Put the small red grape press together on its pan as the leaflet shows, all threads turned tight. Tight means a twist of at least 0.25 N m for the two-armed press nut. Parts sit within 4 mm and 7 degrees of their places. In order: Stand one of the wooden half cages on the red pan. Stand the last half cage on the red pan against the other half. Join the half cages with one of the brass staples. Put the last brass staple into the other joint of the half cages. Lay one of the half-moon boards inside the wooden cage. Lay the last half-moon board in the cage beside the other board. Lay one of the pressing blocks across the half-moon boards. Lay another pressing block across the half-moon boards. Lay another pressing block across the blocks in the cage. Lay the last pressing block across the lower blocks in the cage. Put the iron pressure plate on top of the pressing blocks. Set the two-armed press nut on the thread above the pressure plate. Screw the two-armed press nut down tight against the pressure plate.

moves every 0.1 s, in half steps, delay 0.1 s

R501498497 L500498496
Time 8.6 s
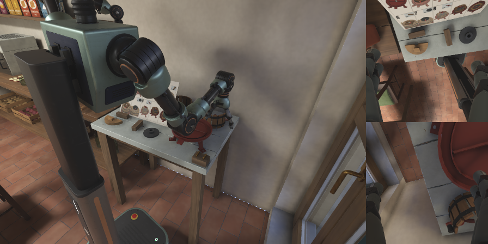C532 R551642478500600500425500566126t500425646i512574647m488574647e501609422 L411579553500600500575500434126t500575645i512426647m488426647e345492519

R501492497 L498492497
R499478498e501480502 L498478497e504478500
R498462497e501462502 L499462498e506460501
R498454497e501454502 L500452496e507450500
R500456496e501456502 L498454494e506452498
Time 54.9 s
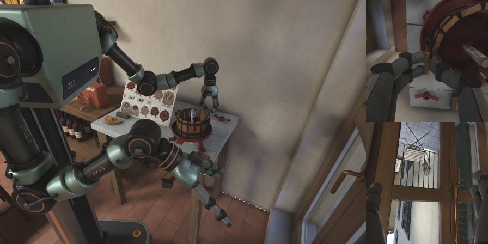C532 R525604333578562491505508600126t500425646i512574647m488574647e411608337 L536629482504600497412505547002t500509645i512490646m488490646e457592482

hold
hold
hold
L499500498501502502500
hold
L498502497
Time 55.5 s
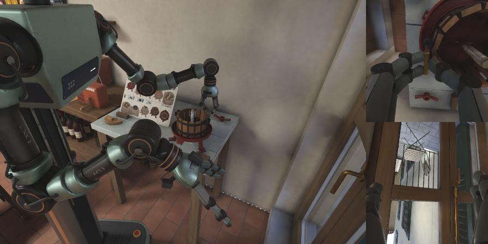C532 R525604333578562491505508600126t500425646i512574647m488574647e411608337 L536630482503600498412504548002t500509645i512490646m488490646e457592482

L496506498
L497512499
L497518499
L497522499
L497522499
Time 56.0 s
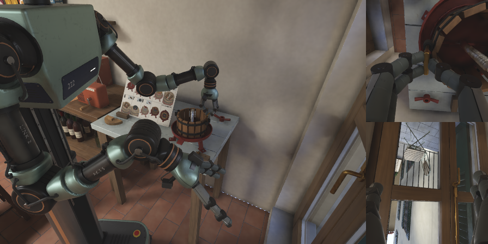C532 R525604333578562491505508600126t500425646i512574647m488574647e411608337 L536634482503600498412504548002t500509645i512490646m488490646e456593481

L497518499500502500500
L497512499
L497504499500502500500
L498500501
L498500501
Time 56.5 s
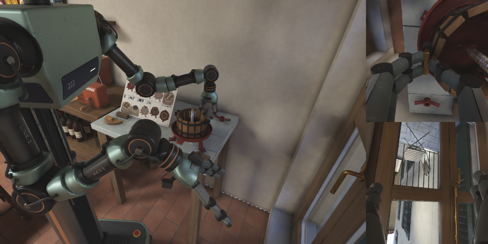C532 R525604333578562491505508600126t500425646i512574647m488574647e411608337 L536637482503600498413504549002t500509645i512490646m488490646e455593481

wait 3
Lt500489495i500509496m500509496
Lt500501500i500501500m500501500
Lt500501500i500499500m500499500
Lt500502500i500497500m500497500
Lt500503500i500496500m500496500
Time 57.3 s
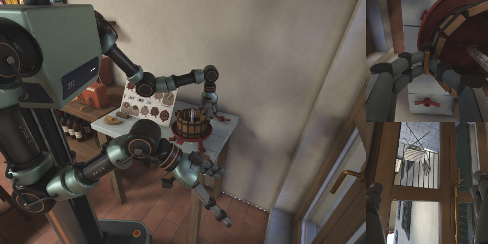C532 R525604332578562491505508600126t500425646i512574647m488574647e411608337 L536637482503600498413504549005t500511645i512488647m488489647e455593481

Lt500509500i500492500m500492500
Lt500514500i500489500m500489500
Lt500512500
hold
Lt500502500
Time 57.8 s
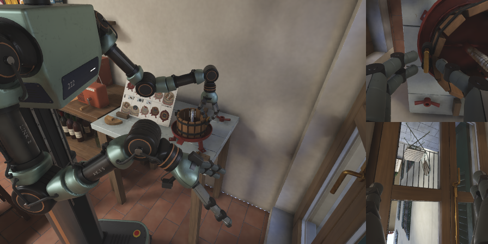C532 R525604333578562491505508600126t500425646i512574647m488574647e411608337 L536637482503600498413504549031t500525645i512477647m488477647e456593481

hold
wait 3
L499494498
L499490498
L497478499
L496464500
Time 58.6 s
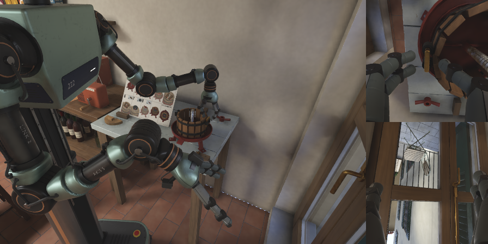C532 R525604333578562491505508600126t500425646i512574647m488574647e411608337 L536635482503600498413504549033t500526645i512476647m488476647e456593481

L493444493497498499500
L489422479492492495500
L480440454492492495500
L469492422499496498500
L464550404508502502500
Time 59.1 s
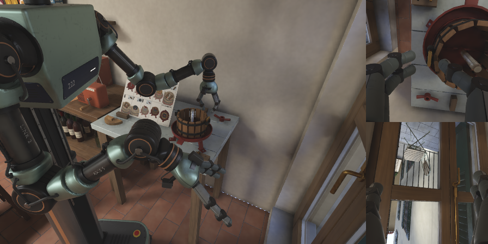C532 R525604333578562491505508600126t500425646i512574647m488574647e411608337 L533623475506600494411508545033t500526645i512476647m488476647e456593481

L467584405511506502500
L465606413509506503500
L464616426505504504500
L468616442500502504500
L473614458498500504500
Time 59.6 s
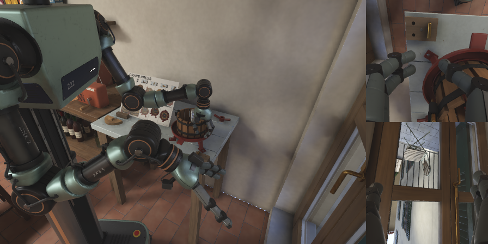C532 R525605332578562491505508600126t500425646i512574647m488574647e411608337 L525648452502600501413502549033t500526645i512476647m488476647e446601458

L483592473497500502500
L490560488
L496530498
L498510501500500500500
hold
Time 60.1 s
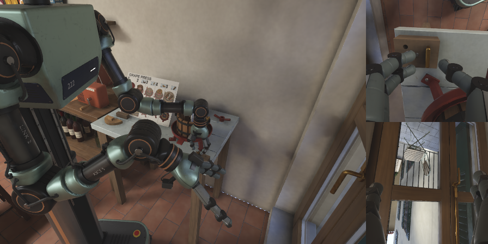C532 R526605332578562491505508600126t500425646i512574647m488574647e411608337 L522666447500600500413501549033t500526645i512476647m488476647e442602454

hold
hold
L497504502t500495500i500505500m500505500
L498510504501498502500
L496516505t500495500i500505500m500505500
L498518504t500495500i500505500m500505500
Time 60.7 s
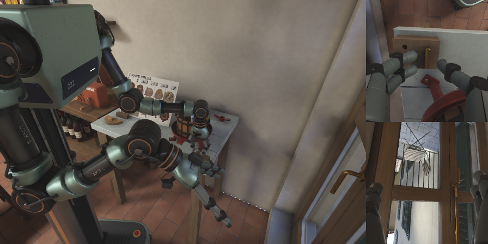C532 R525604332578562491505508600126t500425646i512574647m488574647e411608337 L522667448500600500412500548026t500522645i512479647m488479647e443602455

L498518501t500495500i500505500m500505500
L498514501t500495500i500505500m500505500
Lt500495500i500505500m500505500
Lt500495500i500505500m500505500
Lt500495500i500505500m500505500
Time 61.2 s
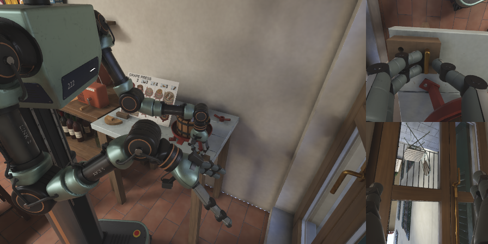C532 R525604332578562491505508600126t500425646i512574647m488574647e411608337 L522671448499600500412499548012t500515645i512486647m488486647e443602455

Lt500495500i500505500m500505500
Lt500499500i500505500m500506500
Lt500492496i500506497m500506497
Lt500483491i500512494m500512494
Lt500476487i500516491m500517491
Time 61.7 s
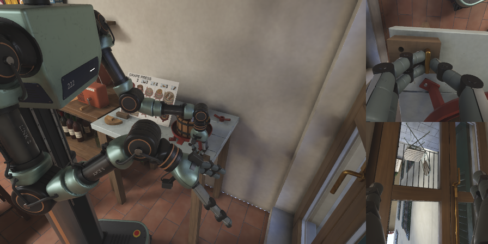C532 R525604332578562491505508600126t500425646i512574647m488574647e411608337 L522671448500600500412500548004t500511646i512490647m488491647e443602455

Lt500478488
Lt500478488i500517492
hold
L498494501
L498486501
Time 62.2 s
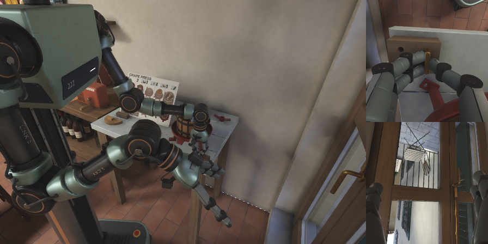C532 R525604332578562491505508600126t500425646i512574647m488574647e411608337 L522671448500600500412500548002t500510645i512491646m488491647e443602455

L498474501
L497460499
L497430499
L498400501
L496378505500498500500
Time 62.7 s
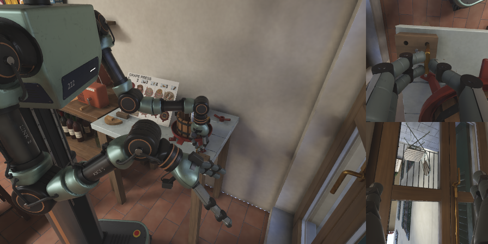C532 R525604332578562491505508600126t500425646i512574647m488574647e411608337 L522660448500600500412500548002t500510645i512491646m488491647e442602454

L494372516499496498500
L489378543496492491500
L484394572491490482500
L477414593489492479500
L474426600489498483500
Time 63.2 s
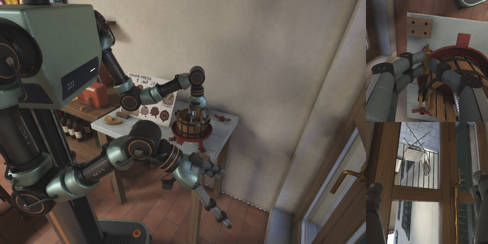C532 R526605332578562492505507600126t500425646i512574647m488574647e411608337 L520629458510599496410510543002t500510645i512491646m488491647e442603462

L473438598490510492500
L471446595494522502500
L456460595499522510500
L439472594504514514500
L433480591509502513500
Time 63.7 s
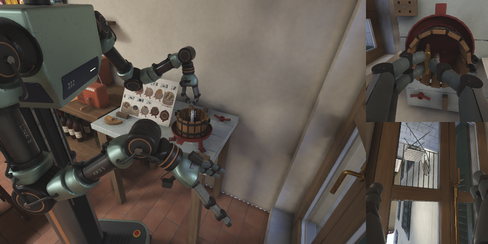C532 R526605333578562491505508600126t500425646i512574647m488574647e411608337 L509615487509599491416512553002t500510645i512491646m488491647e433591510

L433490581509494511500
L441516571506490506500
L451542560506490501500m500518491
L468560539503492501500
L486562519
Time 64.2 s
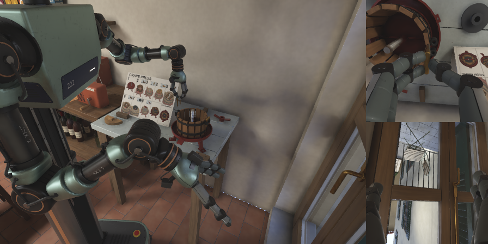C532 R525604333578562491505508600126t500425646i512574647m488574647e411608337 L495622504504600497412505548002t500510645i512491646m488491646e418569533

L496546505
L497524499
L496506498502500499500
hold
L497498499
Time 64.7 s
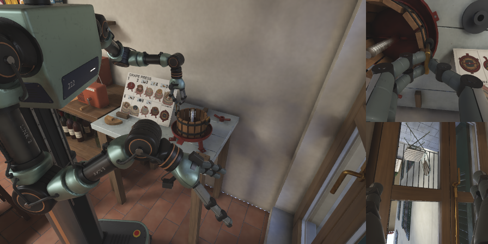C532 R526604333578562491505508600126t500425646i512574647m488574647e411608337 L494629505504600497412505547002t500510645i512491646m488491646e416573530

hold
hold
L498498497501500502500
L498498497502498503500
L498500497502498503500
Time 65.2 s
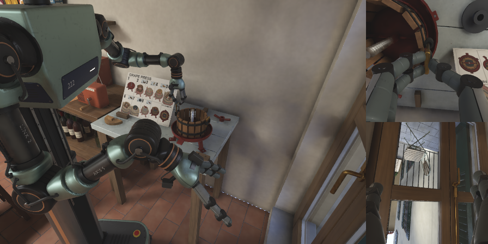C532 R526604333578562491505508600126t500425646i512574647m488574647e411608337 L494629505504600498412504547002t500510645i512491646m488491646e416574530

L497504499
L497512499
L497518499
L496522498
L496522498
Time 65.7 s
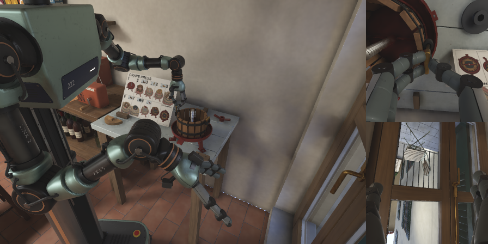C532 R525604333578562491505508600126t500425646i512574647m488574647e411608337 L494633505502600498411503546002t500510645i512491646m488491646e416578527

L497516499502502499500
L497510499
L497506499
L497502499500502500500
L497500499
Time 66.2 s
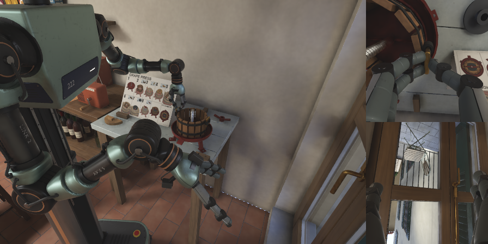C532 R525604333578562491505508600126t500425646i512574647m488574647e411608337 L494637505503600499412503547002t500510645i512491646m488491646e415581524

hold
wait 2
Lt500489495i500508497m500509496
Lt500499500i500501500m500501500
Lt500501500i500499500m500499500
Lt500503500i500498500m500498500
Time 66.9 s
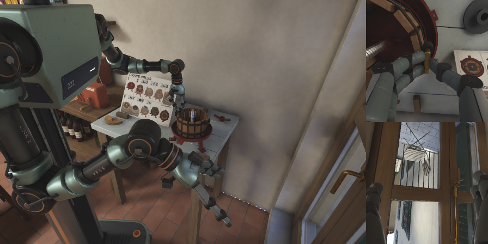C532 R525604333578562491505508600126t500425646i512574647m488574647e411608337 L494637505503600499412503548004t500511645i512490647m488490647e415582524

Lt500503499i500497499m500497499
Lt500506500i500494500m500493500
Li500494500m500494500
hold
Lt500502500
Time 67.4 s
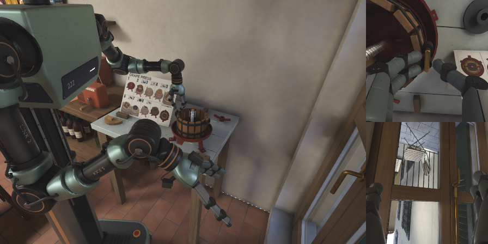C532 R525604333578562491505508600126t500425646i512574647m488574647e411608337 L494637505503600499412503548017t500518645i512483646m488483647e415581524

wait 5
L498496497
L498492497
L499482498
L497468499
L497446499
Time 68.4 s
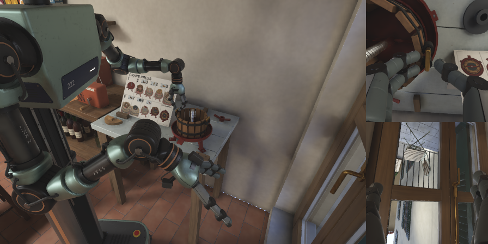C532 R525604333578562491505508600126t500425646i512574647m488574647e411608337 L494635505503600499412503548020t500519645i512482646m488482647e416581525

L497416499
L499398498
L499392498
L496410498
L496434498
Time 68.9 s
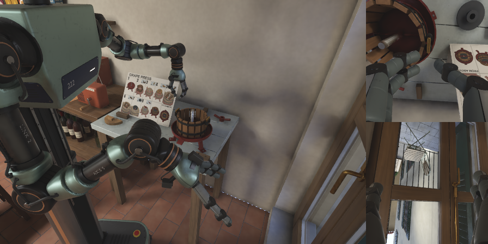C532 R525604333578562491505508600126t500425646i512574647m488574647e411608337 L495615505503600499412503548020t500519645i512482646m488482647e420563536

L496466498
L497484499
hold
hold
hold
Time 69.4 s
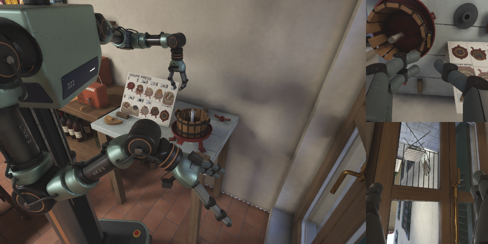C532 R525604333578562491505508600126t500425646i512574647m488574647e411608337 L495605505503600499412503548020t500519645i512482646m488482647e421553540

hold
hold
L495498496
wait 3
B502501503
B507506512
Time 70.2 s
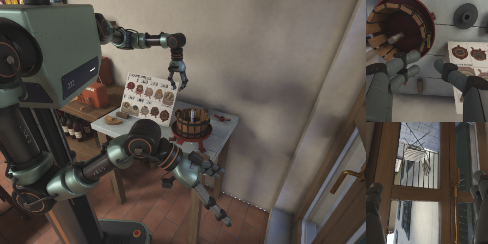C532 R525604333578562491505508600126t500425646i512574647m488574647e412608337 L494606505503600499412503548020t500519645i512482646m488482647e421553540

B516514526
B524522539
B531528551
B536534562
B541539570
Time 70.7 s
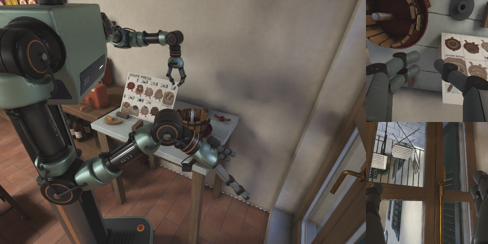C532 R541604354578562500494507600126t500425646i512574647m488574647e428608348 L492605522503600500408503538020t500519645i512482646m488482647e416554550

B543541573
B545543578
B543542576
B542542574
B540539569
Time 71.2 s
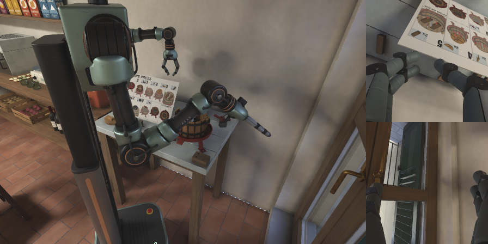C532 R572605420575562521468508594126t500425646i512574647m488574647e464608382 L480606568503600500401503512020t500519645i512482646m488482647e398553573

B535533561
B529527551
B522520538
B515513525
B507506512
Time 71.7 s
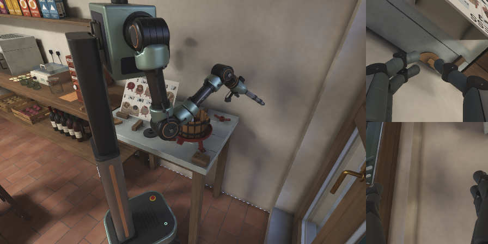C532 R582605475569563535449508586126t500425646i512574647m488574647e485608413 L461606600503600500400503491020t500519645i512482646m488482647e381552588

hold
hold
hold
hold
hold
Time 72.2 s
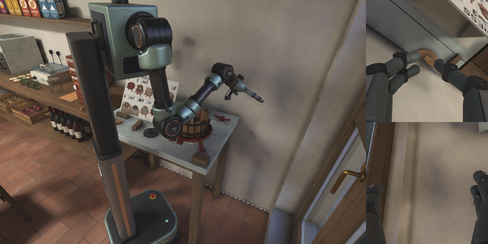C532 R582604478569562537447508585126t500425646i512574647m488574647e486608417 L459605601503600501401503489020t500519645i512482646m488482647e379553589

hold
hold
hold
hold
L497512502500504500500t500508500i500492500m500492500
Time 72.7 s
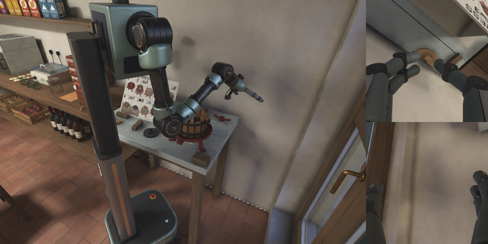C532 R583604479569562537447508585126t500425646i512574647m488574647e486608417 L459606602503600500401503489020t500519645i512482646m488482647e379553589

L496534517500510500500t500516500i500484500m500484500
L493566533501518497500t500519500i500481500m500481500
R500498500 L490592547501526497500
L488612555501532497500
L490620559501534497500
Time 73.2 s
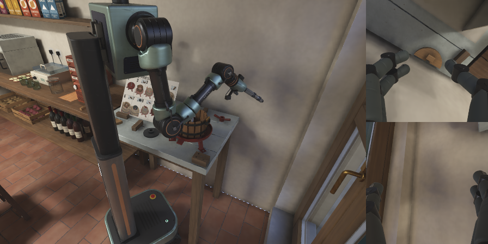C532 R583604479569562537447508585126t500425646i512574647m488574647e486608417 L458619609504600500400504502055t500537645i512465647m488465647e379563585

L491622560502534496500
L490622559502534496500
L490618559501534497500
L491616556501534497500
L495594544502526496500
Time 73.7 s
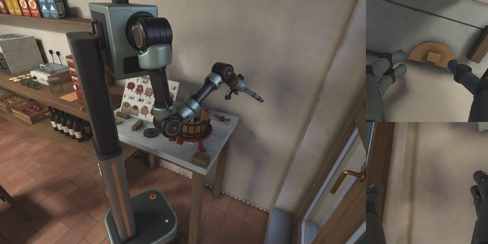C532 R583604479569562537447508585126t500425646i512574647m488574647e487608417 L455654626506600496407507535060t500539645i512462646m488462647e395586574

L496572531503518498500
L496542517503510501500
L498520504
L499506498502500499500
hold
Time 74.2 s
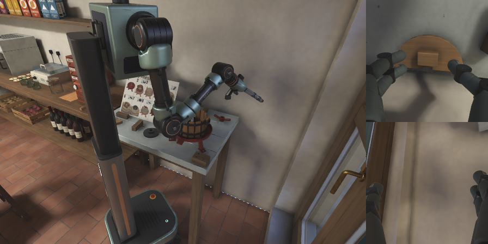C532 R583604479569562537447508585126t500425646i512574647m488574647e486608417 L454669632507600496411508546060t500539645i512462646m488462647e403589573

hold
hold
hold
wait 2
L500496500
hold
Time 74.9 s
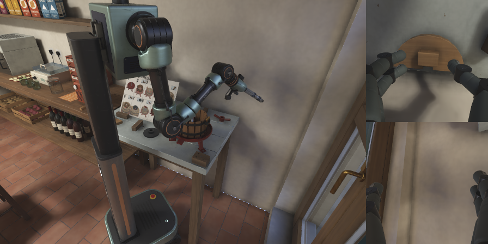C532 R583604479569562537447508585126t500425646i512574647m488574647e486608417 L454669632507600496411508546060t500539645i512462646m488462647e403589573

hold
hold
L501504502t500495500i500505500m500505500
L502512503501500502500
L504522502t500495500i500505500m500505500
L502528499t500495500i500505500m500505500
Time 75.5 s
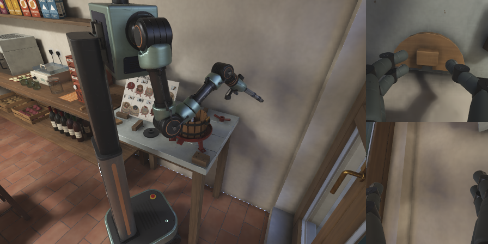C532 R583604479569562537447508585126t500425646i512574647m488574647e486608417 L454671633507600497411508546052t500535645i512466646m488466647e406589573

L499526498t500495500i500505500m500505500
L499518498t500495500i500505500m500505500
L499508498t500495500i500505500m500505500
Lt500495500i500505500m500505500
Lt500495500i500505500m500505500
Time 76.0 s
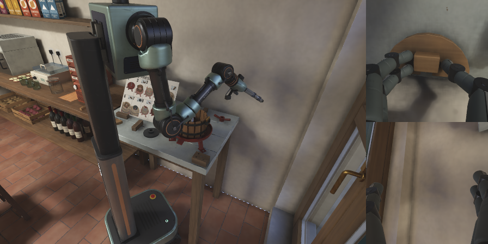C532 R583604479569562537447508585126t500425646i512574647m488574647e486608417 L454676634507600497411507546038t500528645i512473647m488473647e410590573

Lt500495500i500505500m500506500
Lt500495500i500499500m500500499
Lt500496499i500503499m500504499
Lt500488496i500510497m500511497
Lt500480492i500518494m500518494
Lt500478491i500520494m500520494
Lt500478491
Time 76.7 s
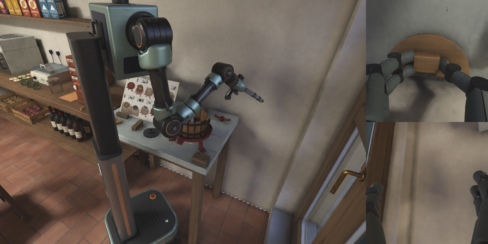C532 R583604479569562537447508585126t500425646i512574647m488574647e486608417 L455676634506600497411507546030t500523645i512476646m488476646e410590573

hold
L499494498m500519494
L499488498
L499474498
L501462497
L503444491502502496500
L509428485505504492500
